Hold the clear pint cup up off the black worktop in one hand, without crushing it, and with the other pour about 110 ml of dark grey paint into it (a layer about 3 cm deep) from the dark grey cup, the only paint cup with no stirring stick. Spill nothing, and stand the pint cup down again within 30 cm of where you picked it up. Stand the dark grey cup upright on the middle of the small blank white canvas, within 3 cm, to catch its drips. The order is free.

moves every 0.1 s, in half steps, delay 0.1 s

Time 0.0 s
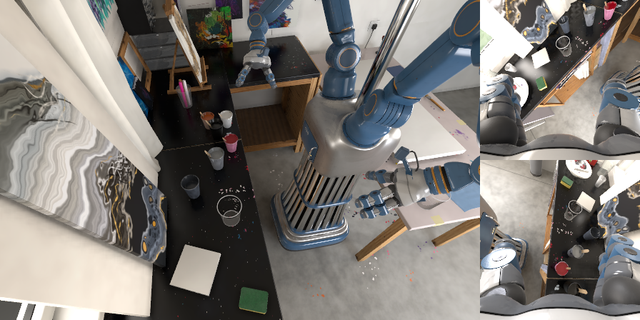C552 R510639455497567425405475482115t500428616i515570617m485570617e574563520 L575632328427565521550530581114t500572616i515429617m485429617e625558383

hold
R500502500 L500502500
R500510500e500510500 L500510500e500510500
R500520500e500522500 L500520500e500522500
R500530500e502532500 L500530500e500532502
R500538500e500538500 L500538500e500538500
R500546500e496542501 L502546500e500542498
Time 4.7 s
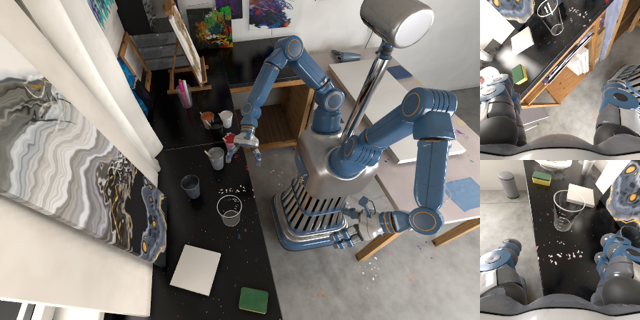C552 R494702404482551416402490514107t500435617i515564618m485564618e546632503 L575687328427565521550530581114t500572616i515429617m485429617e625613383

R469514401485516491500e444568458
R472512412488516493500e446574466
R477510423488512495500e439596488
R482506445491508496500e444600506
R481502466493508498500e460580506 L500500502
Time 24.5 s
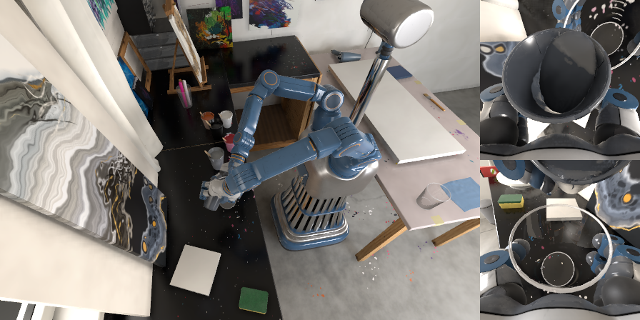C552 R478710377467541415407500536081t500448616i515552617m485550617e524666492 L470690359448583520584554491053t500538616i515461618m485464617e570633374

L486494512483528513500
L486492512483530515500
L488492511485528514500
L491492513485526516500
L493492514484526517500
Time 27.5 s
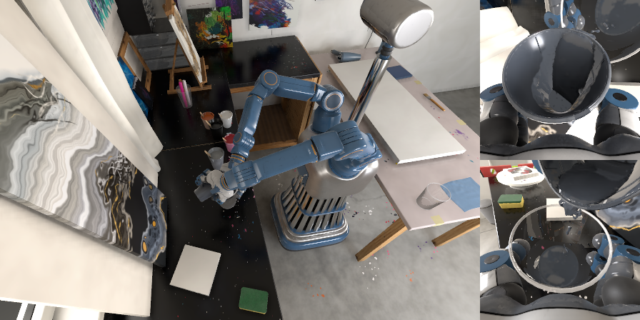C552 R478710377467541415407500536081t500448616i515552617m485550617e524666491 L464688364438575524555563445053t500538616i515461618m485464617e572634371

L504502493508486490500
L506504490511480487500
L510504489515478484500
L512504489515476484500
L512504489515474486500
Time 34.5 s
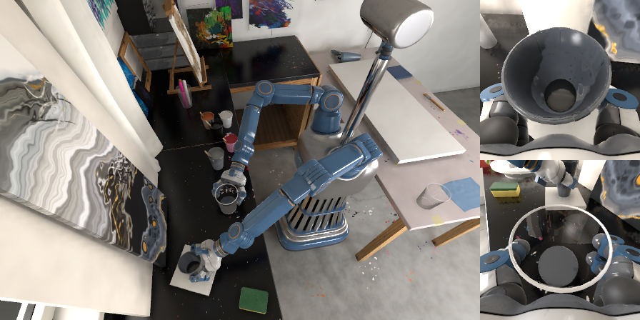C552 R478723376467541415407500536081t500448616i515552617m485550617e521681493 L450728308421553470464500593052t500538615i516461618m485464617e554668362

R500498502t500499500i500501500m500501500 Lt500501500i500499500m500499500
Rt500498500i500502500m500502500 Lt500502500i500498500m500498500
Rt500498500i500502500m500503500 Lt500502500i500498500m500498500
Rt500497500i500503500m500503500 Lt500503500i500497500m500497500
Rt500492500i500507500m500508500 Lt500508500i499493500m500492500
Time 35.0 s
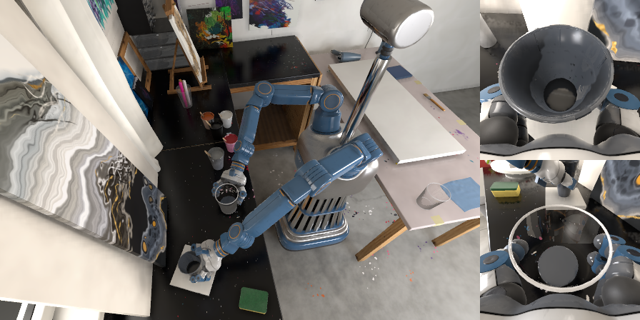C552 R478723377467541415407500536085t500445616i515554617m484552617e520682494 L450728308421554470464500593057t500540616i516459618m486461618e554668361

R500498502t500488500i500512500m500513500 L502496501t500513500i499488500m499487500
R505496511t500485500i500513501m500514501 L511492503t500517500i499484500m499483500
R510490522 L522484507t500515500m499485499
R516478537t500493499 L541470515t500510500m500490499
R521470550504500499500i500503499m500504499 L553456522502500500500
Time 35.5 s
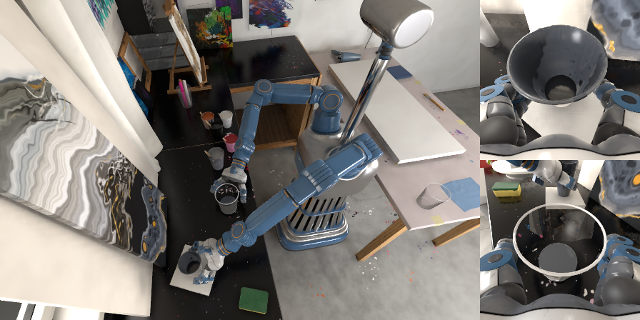C552 R479722379467541415407500536114t500431616i515567618m484567618e520682497 L452727309421554470464500593086t500555616i515446618m485447618e557665359

R525458560511500495500 L558440527503500495500m500497500
R528452561518500491500 L558434527502500491500
R521458550519500493500i500501500e555352490 L550444520502500493500
R511464534515500494500e542408494 L536460512505500495500
R508472523511500495500e519466512 L526470506504500493500
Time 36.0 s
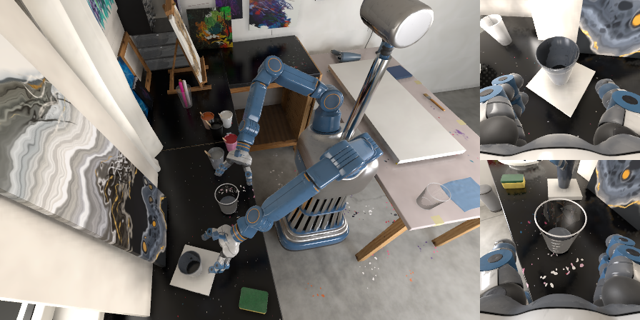C552 R485711395469552421407500536115t500428615i515570617m484570617e528656504 L468711315424558471464500593096t500560616i515442618m485441617e570645361

R507478521511500495500e504498524 L521470509
R507480521511500495500 L521472511501500496500
R510480516510500498500 L522476505501500496500
R506488509506500499500 L513486503
hold
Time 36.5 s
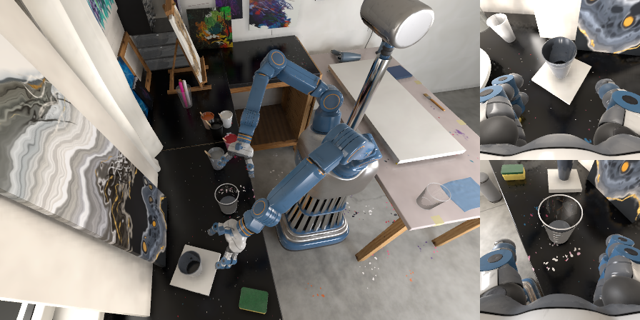C552 R487705400471561426407500536115t500428615i515570617m484570617e531651508 L473704317426561472464500593096t500560616i515442618m485441617e571636370

hold
hold
L502498500
hold
hold
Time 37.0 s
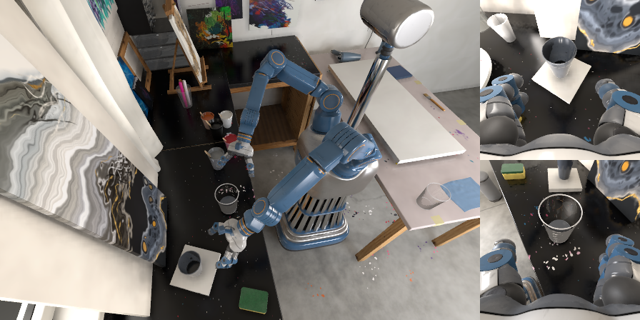C552 R487705400471561426407500536115t500428615i515570617m484570617e531652509 L474704317426561472464500593096t500560616i515442618m485441617e571635370

hold
hold
hold
hold
hold
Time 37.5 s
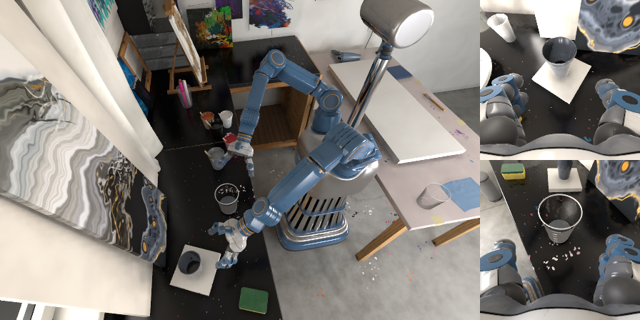C552 R487705400471561426407500536115t500428615i515570617m484570617e531652509 L473704317426561472464500593096t500560616i515442618m485441617e571635370

hold
hold
hold
hold
hold
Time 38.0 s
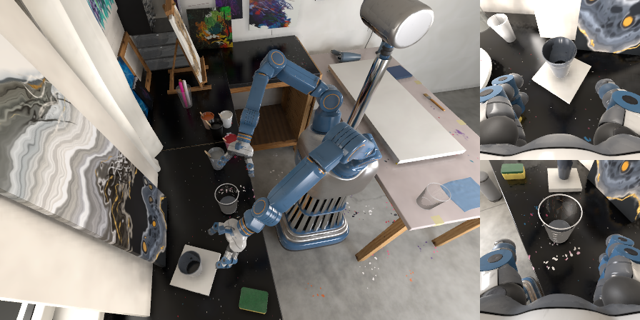C552 R487705400471561426407500536115t500428615i515570617m484570617e531652509 L473704317426561472464500593096t500560616i515442618m485441617e571635370

done
